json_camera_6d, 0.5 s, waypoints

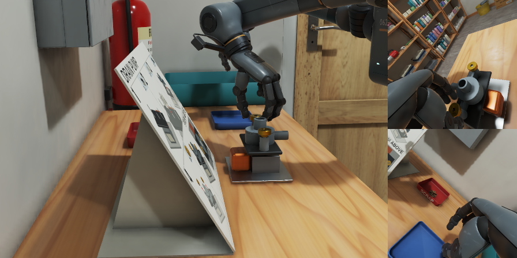R 114 -182 1290, 2 96 27, -98 7 -18, 14, tips 17 26 124, 25 67 125, 6 44 75, -13 40 66. L 134 -33 979, 2 96 28, -81 -15 57, 34, tips 16 -21 123, 26 -70 124, 6 -73 124, -13 -42 61. Camera 341, -2 -96 -27
{"right": {"position": [0.114, -0.182, 1.290], "rotation": [0.190, 0.257, -0.947, -0.982, 0.072, -0.177], "gripper": 0.014, "thumb": [0.017, 0.026, 0.124], "index": [0.025, 0.067, 0.125], "middle": [0.006, 0.044, 0.075], "ring": [-0.013, 0.040, 0.066]}, "left": {"position": [0.134, -0.033, 0.979], "rotation": [-0.590, 0.238, -0.772, -0.807, -0.154, 0.570], "gripper": 0.034, "thumb": [0.016, -0.021, 0.123], "index": [0.026, -0.070, 0.124], "middle": [0.006, -0.073, 0.124], "ring": [-0.013, -0.042, 0.061]}}

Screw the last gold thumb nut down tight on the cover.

{"right": {"position": [0.114, -0.182, 1.290], "rotation": [0.190, 0.258, -0.947, -0.982, 0.073, -0.177], "gripper": 0.014, "thumb": [0.017, 0.025, 0.124], "index": [0.025, 0.068, 0.125], "middle": [0.006, 0.044, 0.074], "ring": [-0.013, 0.040, 0.066]}, "left": {"position": [0.136, -0.035, 0.978], "rotation": [-0.196, 0.285, -0.938, -0.981, -0.042, 0.192], "gripper": 0.036, "thumb": [0.016, -0.020, 0.123], "index": [0.025, -0.072, 0.125], "middle": [0.006, -0.073, 0.124], "ring": [-0.013, -0.041, 0.066]}}
